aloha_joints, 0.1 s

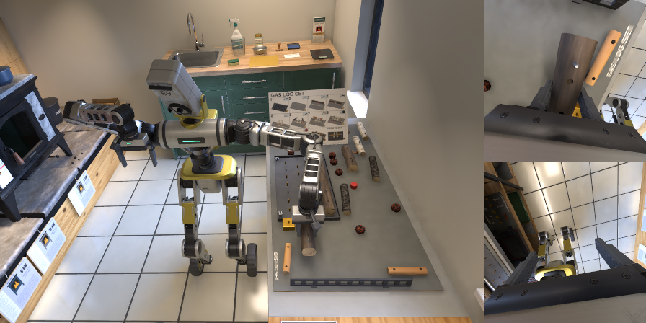R joints 148 43 -107 114 -43 97 -113, 303 -157 338, 0 0 -100, 0 -100 0, 110. L joints 80 73 -77 85 87 -93 11, 439 464 96, 0 0 -100, 0 -100 0, 49. Torso joints 373. Base. Camera 1242 367 1037, -79 -11 -60, -7 99 -9
[1.394, 1.275, -1.348, 1.479, 1.517, -1.623, 0.194, 0.44, 2.575, 0.757, -1.867, 1.981, -0.757, 1.691, -1.978, 1.00, 0.373, 0.000, 0.000, 0.000]

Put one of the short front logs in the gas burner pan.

[1.395, 1.271, -1.347, 1.476, 1.516, -1.627, 0.194, 0.35, 2.573, 0.759, -1.868, 1.980, -0.760, 1.691, -1.981, 1.00, 0.373, -0.044, 0.001, -0.007]
